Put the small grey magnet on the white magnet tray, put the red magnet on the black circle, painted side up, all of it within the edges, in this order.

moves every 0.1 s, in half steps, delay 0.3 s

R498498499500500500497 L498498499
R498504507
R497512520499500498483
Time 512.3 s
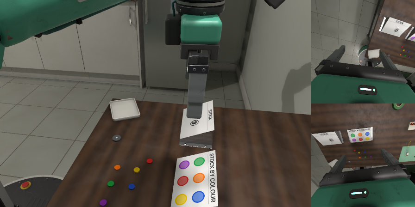C533 R511549333499600500491500400110e442508272 L511546445501600499491500400110e447504511

R499524540499500496500
R500538563500502492485
R500550579497502484500
R503556587498504478485
R503558589498504473500
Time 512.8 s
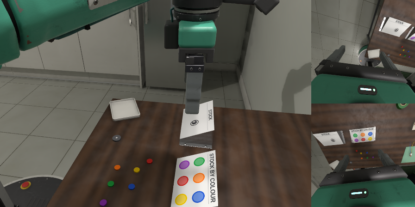C533 R511553340501600500491500400082e443509274 L511546445500600499491500400110e447504511

R503560587498504471485
R504560584498504471500
R506564584496504474485
R509566579496504474500
R510570576497504476500
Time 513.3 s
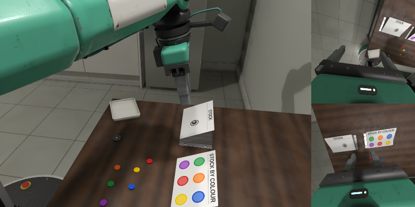C533 R513570364524597496486500401047e450515285 L511546445500600499491499400110e447504511

R514572567499502482500
R518572553501500489500
R519560536500500494500
R515540514
R509522502
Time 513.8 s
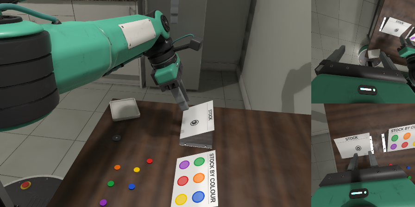C533 R516590385542590493483500401032e456523303 L511546445500600499491499400110e447504511

R503508497
hold
hold
hold
hold
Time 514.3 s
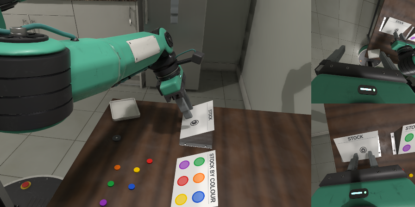C533 R520598389544590492483500401032e457530310 L511546445500600499491499400110e447504511

hold
R497498497
R496496495
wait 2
R498500499
R501508498501500502500
R508520498
R513528496
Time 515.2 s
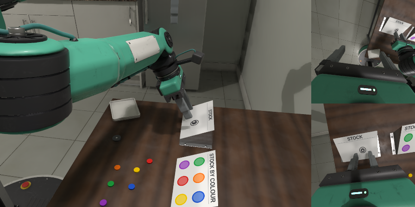C533 R519598388544590492483500401032e457529309 L511546445500600499491499400110e447504511

R513530496501500502500
R510522497
R504512499
R499504498
hold
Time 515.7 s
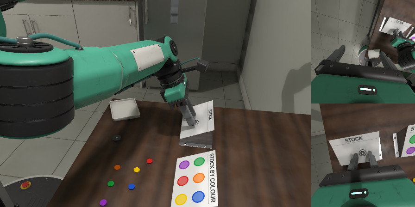C533 R522604388542590493483500401032e457533311 L511546445500600499491499400110e447504511

hold
R499498498500500500480
hold
R498498499
hold
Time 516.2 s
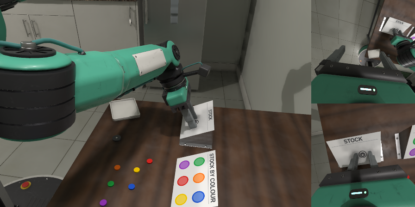C533 R523606388542590493483500401032e457534312 L511546445500600499491499400110e447504511

R491488498
R480472502
R458458512502500501500
R433458526502500506500
R415468538502500514497
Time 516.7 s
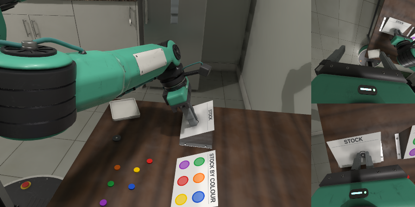C533 R523606388541591492483499402014e457534312 L512546445500600499491499400110e447504511

R405484547505500524500
R400494550505500530500
R396498552506500534500
R396500552506500534500
R398504551505500532500
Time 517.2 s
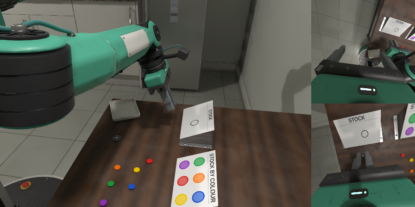C533 R505597396532594495483501402014e458529312 L511546445500600499491499400110e447504511

R405510547504500526500
R416520541503500516500
R438526529502500508500
R465528515501500504500
R487520504
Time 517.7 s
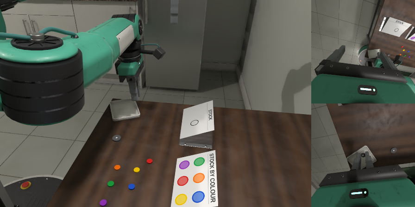C533 R477598411504600499483500401014e458534320 L511546445500600499491499400110e447504511

R496508499
hold
hold
hold
hold
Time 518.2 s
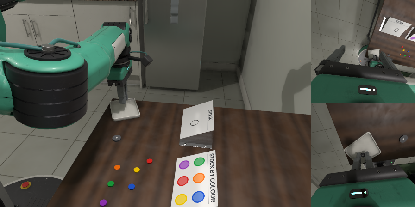C533 R469604415500600500483500401014e458539323 L511546445500600499491499400110e447504511

R499510498
R498522499
R498530499
R499532498
R498524499
R498514499501500502518
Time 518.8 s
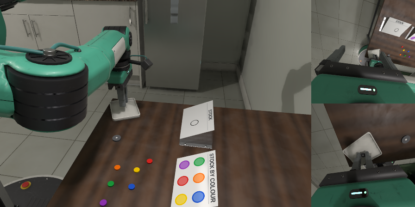C533 R469608415500600500483500401014e457540323 L511546445500600499491499400110e447504511

hold
R498500499
hold
hold
hold
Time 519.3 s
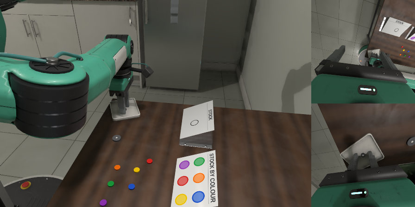C533 R469613415499600500483500401032e457544324 L511546445500600499491499400110e447504511

R499484498
R501470496
R505452482
R511444461
R522458433
R530480410
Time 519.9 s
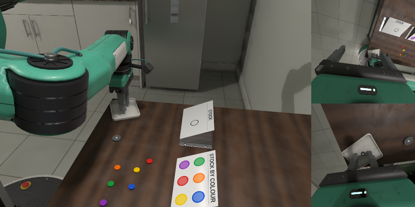C533 R469608414499600500483500401032e457542323 L511546445500600499491499400110e447504511

R534494402
R536498402499500498500
R534498404
R534498402
R535500400
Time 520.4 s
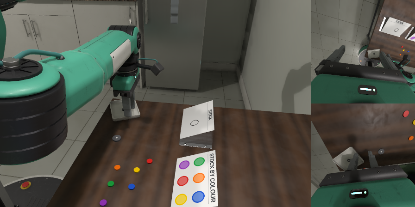C533 R478601390500600500483500401032e455536301 L511546445500600499491499400110e447504511

R534502402
R530510412
R526518426
R516522449
R505520475
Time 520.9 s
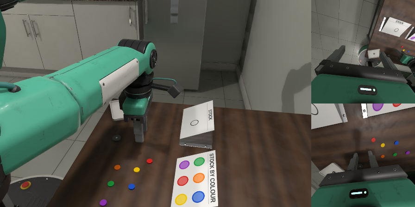C533 R487602367500600501483501401032e449534284 L511546445500600499491499400110e447504511

R502512491
R499504498
hold
hold
hold
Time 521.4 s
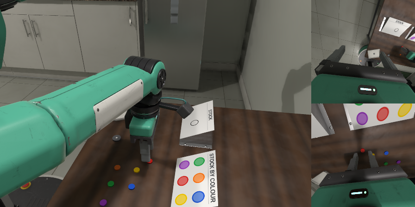C533 R490607357500600500483500401032e445536277 L511546445500600499491499400110e447504511

hold
hold
R498498501
hold
R498498501
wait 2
R499506498
R503516497
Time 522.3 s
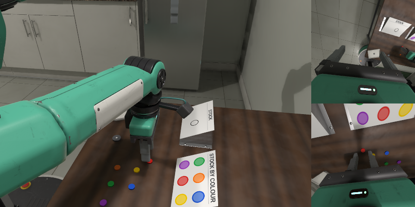C533 R490607358500600500483500401032e445536277 L511546445500600499491499400110e447504511

R504524499
R502526499
R499520498
R498512499
hold
hold
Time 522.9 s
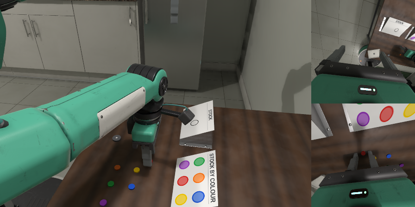C533 R491612358500600500483500401032e445539278 L511546445500600499491499400110e447504511

hold
R498498499498500501480
hold
hold
R500498500502500499496
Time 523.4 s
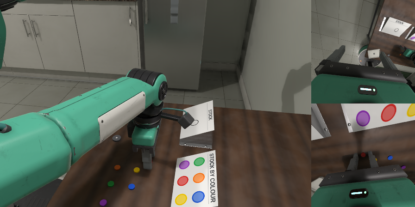C533 R491614357500600500483500401032e445540278 L511546445500600499491499400110e447504511

R500492500
R498482499500500500500
R501464504499500498500
R508444512499500496500
R521438527497500490500
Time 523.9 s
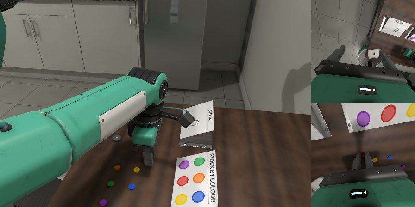C533 R491613358500600500483500401014e446540278 L511546445500600499491499400110e447504511

R537444547496500478500
R547458561495500470500
R553470566495500468500
R555480565494500466500
R555482565494500466500
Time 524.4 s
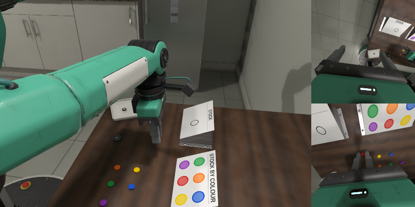C533 R498599366512599497483499401014e449533283 L511546445500600499491500400110e447504511

R554488563495500470500
R552496557498498480500
R542504542500498487500
R525510520
R512510507
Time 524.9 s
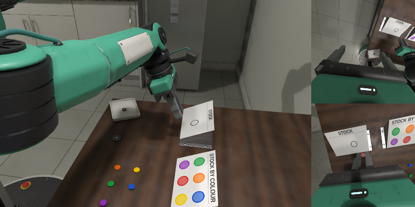C533 R513595384539592492482499402014e456529301 L511546445500600499491499400110e447504511

R504504501
R500500500
R499500498
hold
hold
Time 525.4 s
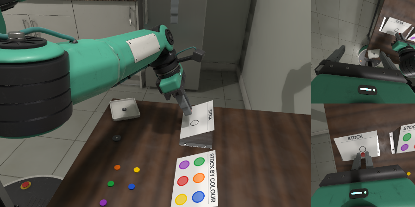C533 R519597388542590492483500401014e457530309 L511546445500600499491499400110e447504511

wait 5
R497498497
hold
hold
hold
R504508499
